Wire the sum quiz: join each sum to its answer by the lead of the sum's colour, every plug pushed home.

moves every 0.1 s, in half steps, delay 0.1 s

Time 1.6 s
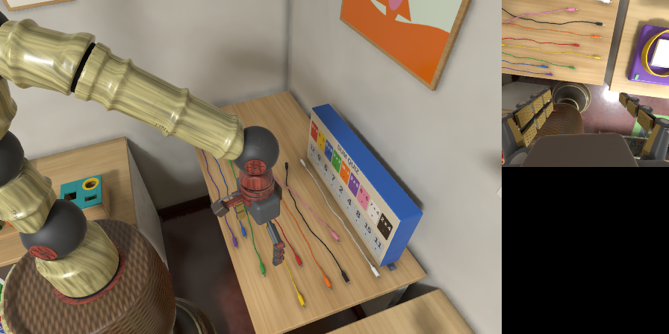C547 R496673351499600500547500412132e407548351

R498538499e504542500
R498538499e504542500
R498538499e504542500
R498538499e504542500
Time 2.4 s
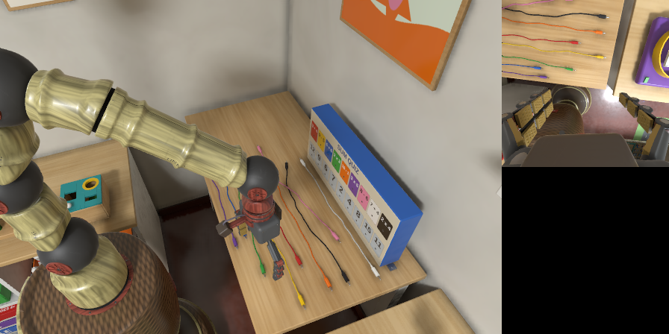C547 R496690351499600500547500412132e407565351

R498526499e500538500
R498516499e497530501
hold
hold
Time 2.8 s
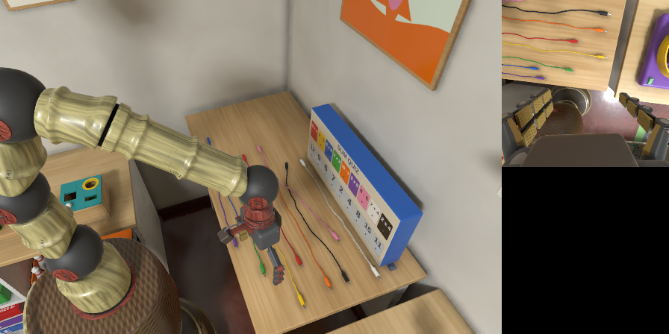C547 R496696351499600500547500412132e406573351

hold
hold
hold
R506500528500494500460
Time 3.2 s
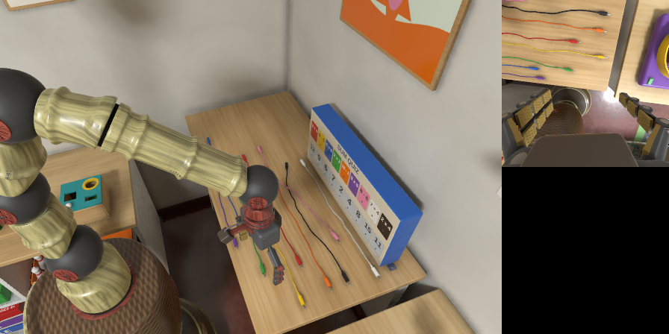C547 R496696351499600500547500412132e406573351

R516502557498488499460
R525508587497480498460
R531514608498472496500
R533518616498466496460
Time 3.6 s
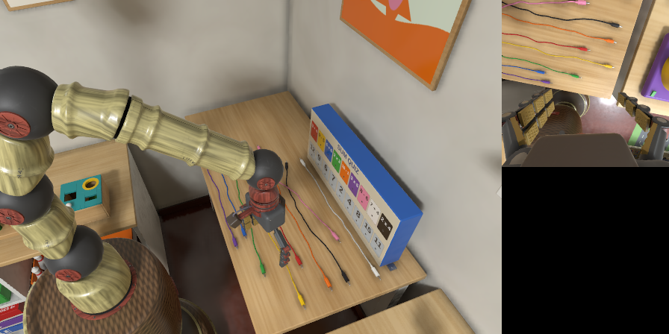C547 R500697365500600498557498418125e409574354

R533518616498462496460
R533522616499460494460
R533524616499458494460
R531524615499456494460
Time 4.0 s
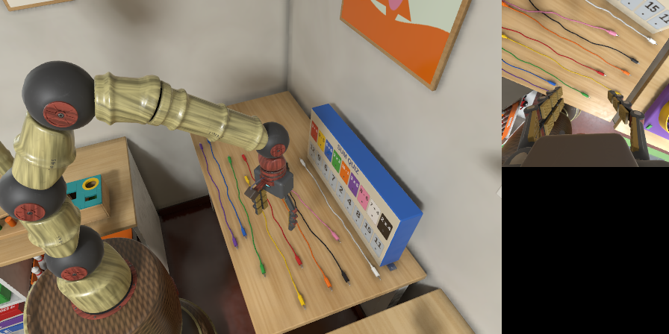C547 R508702390504600495577494437092e419578362

R532524613500454493460
R534526614500454493460
R534528614500454493460
R532530613501454491460
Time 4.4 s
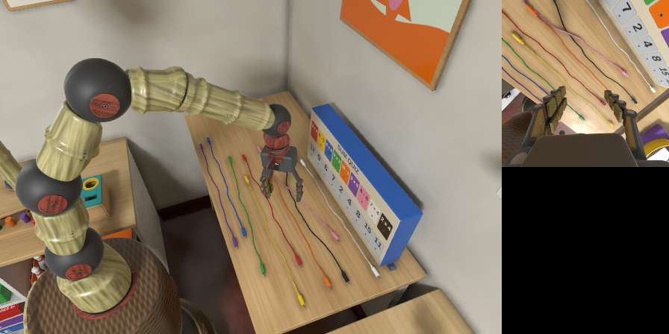C547 R515708415509599495593490466078e428583374

R533530611501454491460
R534528610503456492460
R534530610503458492468
R534532610503460492500
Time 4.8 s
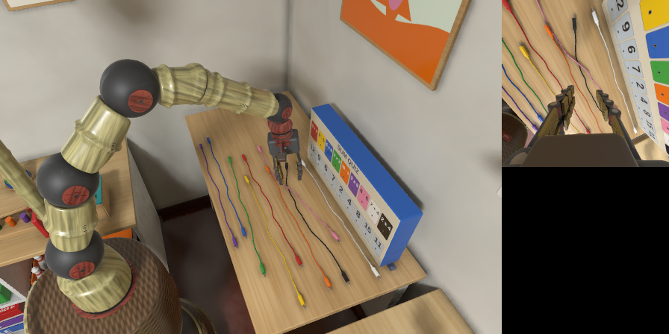C547 R522716439515599498599485498042e436591386

R534532610503462492500
R535534608503466495500
R534536607503470495500
R532536599503478495500
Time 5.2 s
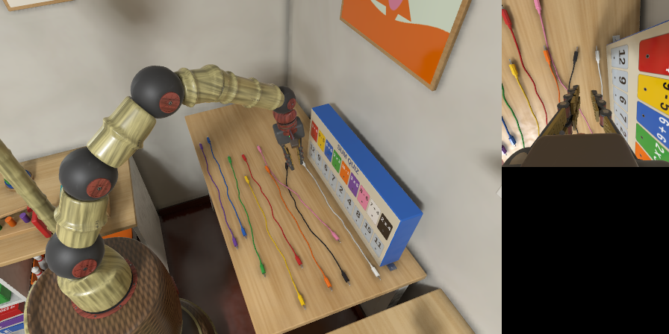C547 R529724463518598503596482523024e444603400

R528532587505488496500
R522526566504494498500
R518520547
R512516526
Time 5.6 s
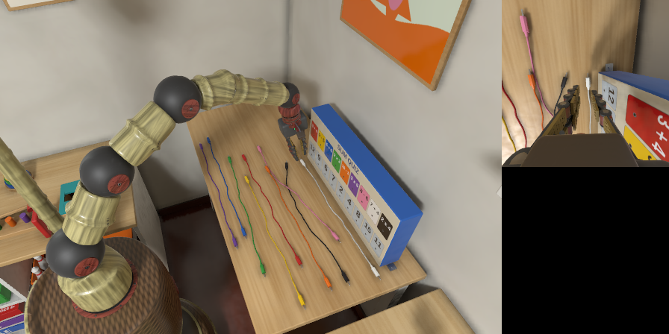C547 R534731481519598505593480531024e450616411

R507510514
R502504504
R500500500
R499498497
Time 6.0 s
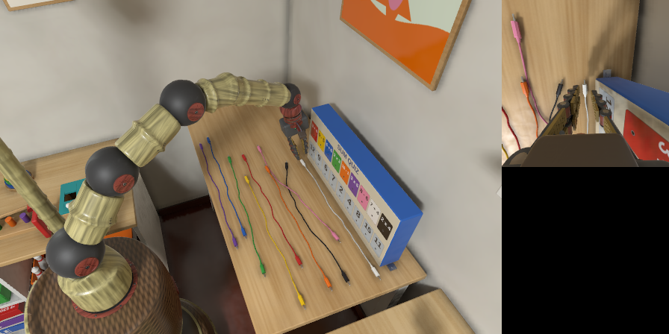C547 R536734484519598506593480531024e452621414

hold
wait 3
R499494494
R499492494
hold
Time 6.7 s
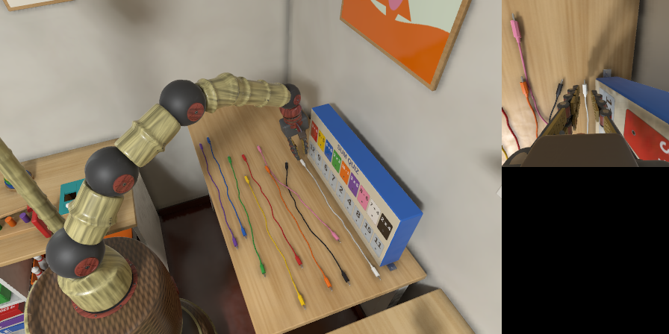C547 R536734484520598506593479531024e452620414

hold
hold
R508516484500500504500
R516538472497498508500
R518552476498498506500
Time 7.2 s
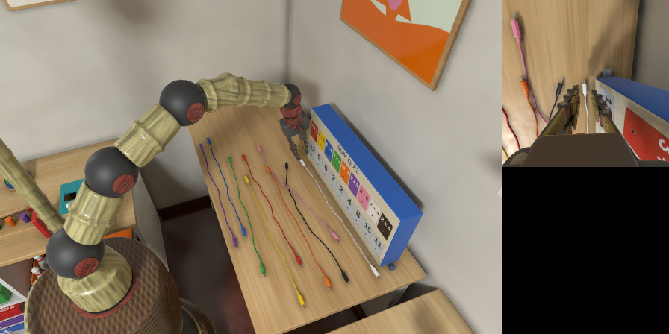C547 R536735483519598506593481531024e453621413

R514548490500500504500
R505530496
R499512497500500500476
R499500497
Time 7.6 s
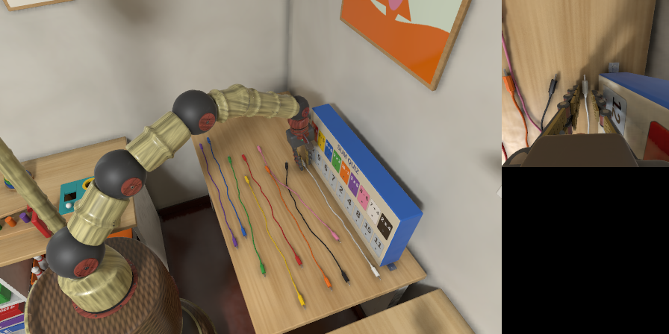C547 R539745480514599505594485532024e458628414

R499500497
hold
hold
hold
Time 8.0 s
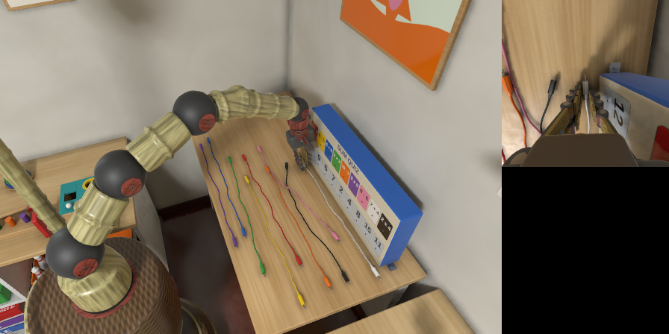C547 R539746480515599505594485532012e458629414

hold
hold
hold
hold
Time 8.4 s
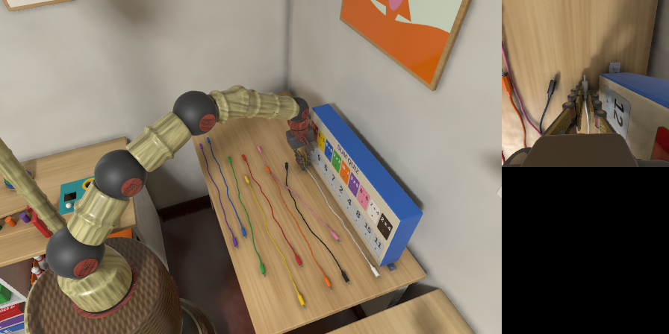C547 R539746480515599505593485532011e458629414

R497492498
R486470503
R473446513
R449434539
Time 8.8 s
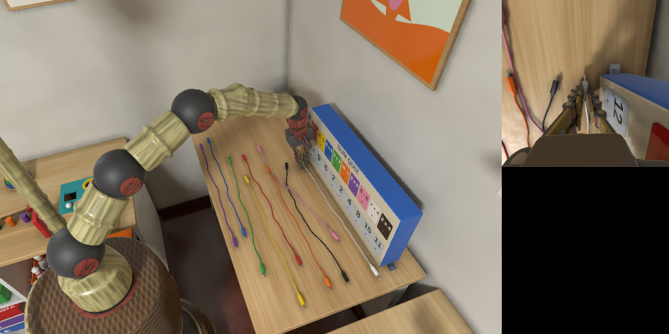C547 R538743481515599505593484532011e457627414

R428442561
R417454578
R414464583
R412470582
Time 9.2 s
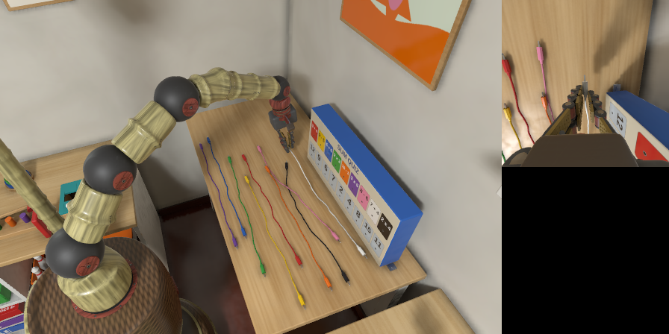C547 R522732495515599504593484532011e448621418

R410472578
R405474575
R402474572
R398478568
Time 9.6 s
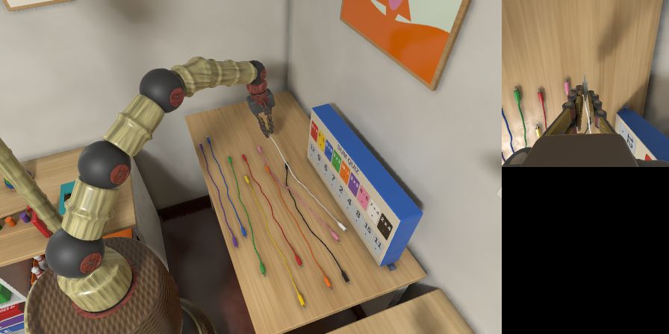C547 R503727512515599504593484532011e438619426

R396478559502504501500
R389480540502512504500
R389480514502520504500
R409484464502526504500
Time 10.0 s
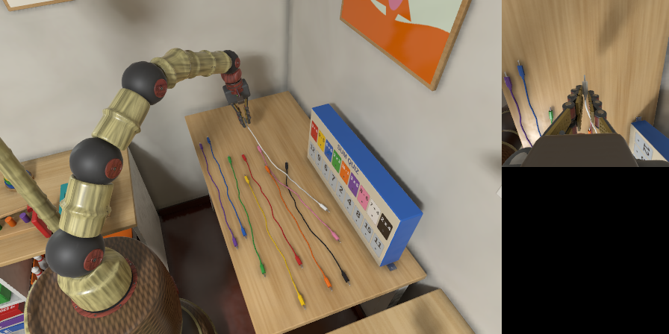C547 R480723523515599504595485526011e426617431

R440486416502528504500
R478492386501530506500
R508498377500532507500
R529504376500534507500
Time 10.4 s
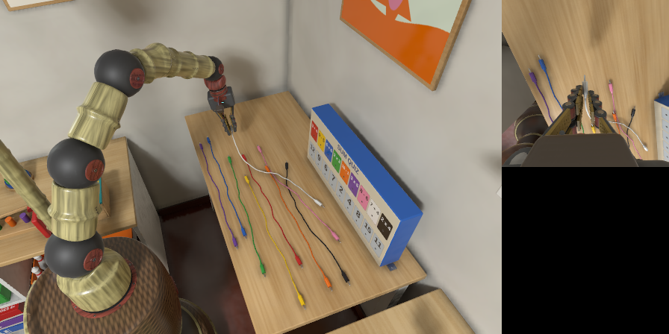C547 R469721506514599503599486505011e418604421

R540504378500534504500
R545502381501536503500
R547502383501538503500
R553502384501538503500
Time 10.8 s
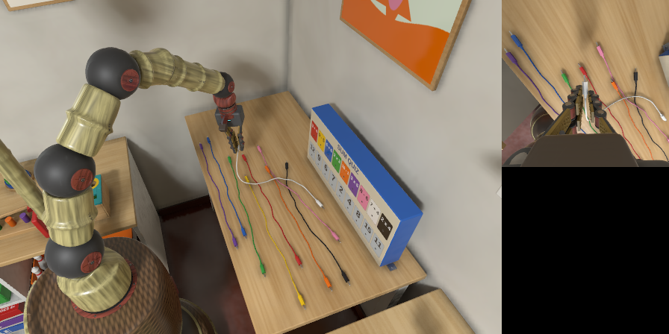C547 R478723481511599502597490479011e421596408

R556504386502538504500
R559504388503538502500
R561504390502538501500
R562504392502538501500
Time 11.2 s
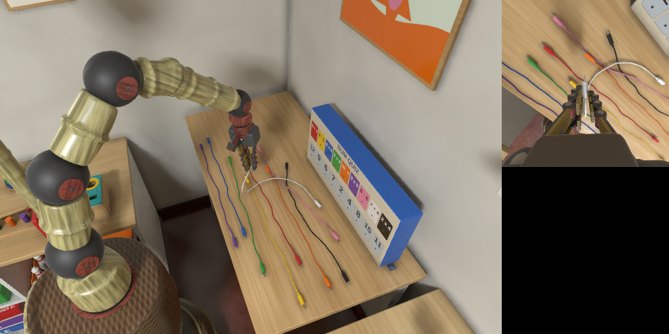C547 R490724457509600502588493452011e425592396

R565504394502538501500
R570506395503538499500
R570506395503538499500
R571506396503536499500
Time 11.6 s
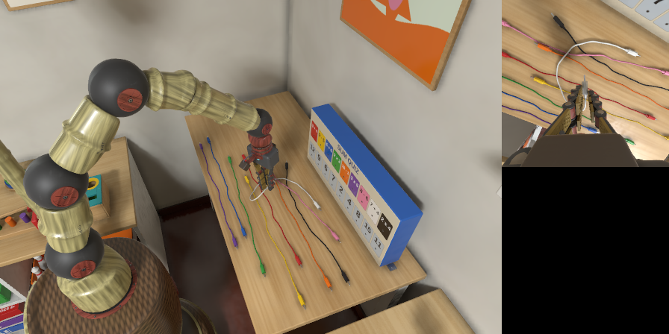C547 R505726435508600502571496429011e431591386

R572504399503534499500
R575506401503532499500
R579506403503530499500
R580506404501530498500
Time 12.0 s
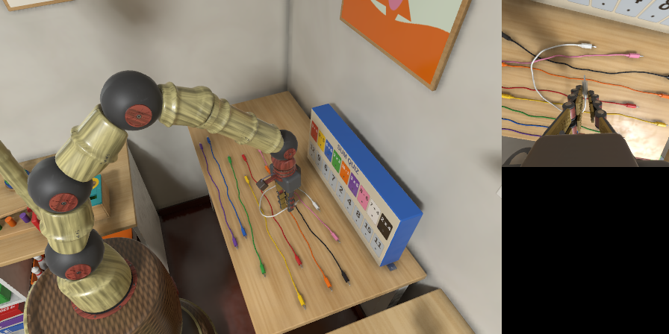C547 R520728413508600503551499414011e439592377

R582506405501528498500
R583506408501522498500
R588508411501516498500
R590508415499510497500
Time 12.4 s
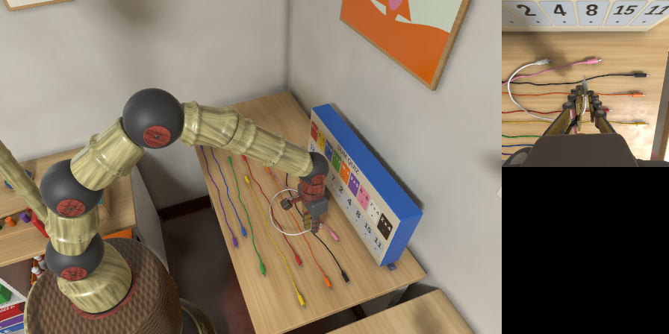C547 R538730394508600503534500406011e449597370

R592510419
R589510431
R582510446
R566508467
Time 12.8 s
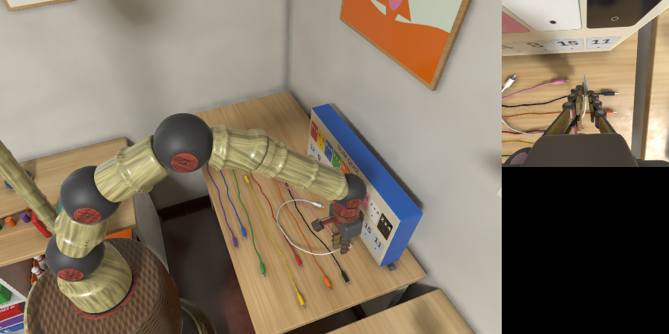C547 R558733377508600503531501405011e462606363

R553506484
R533504497
R520502506
R508500505
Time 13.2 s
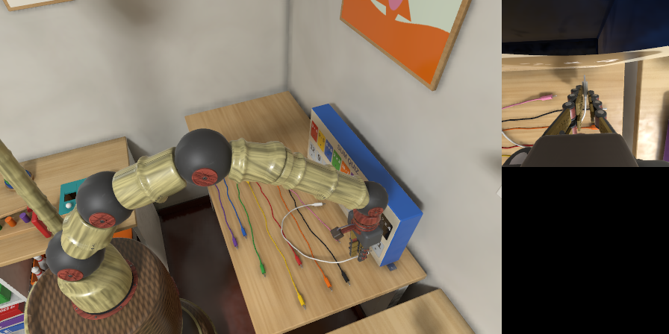C547 R568735374508600503531500405011e470614361

hold
R499496502
hold
hold
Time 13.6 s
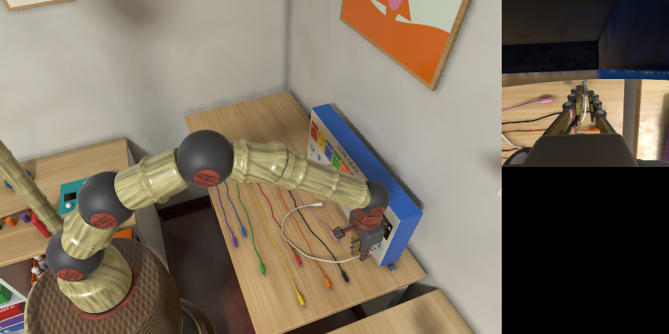C547 R569736374509600503531500405011e471615361

hold
hold
R496496502
R495496504
hold
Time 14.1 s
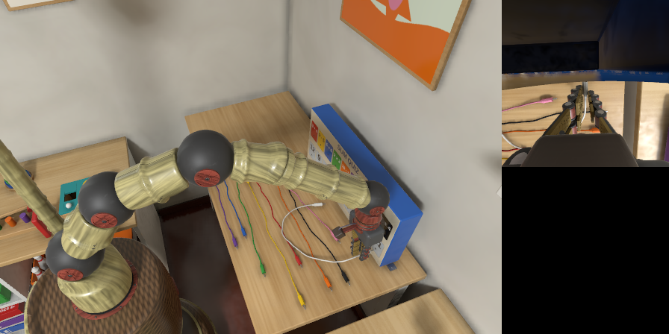C547 R569736375509600503531500405011e471615361

hold
hold
R501498503
R504498505
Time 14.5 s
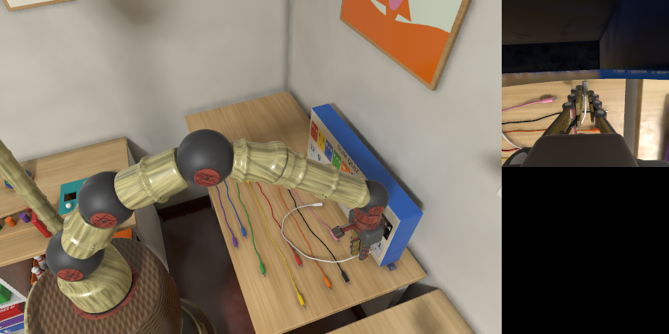C547 R569736375509600503531500405011e471615361

R506498506
R504498505
R505496503
R508494503500500500500
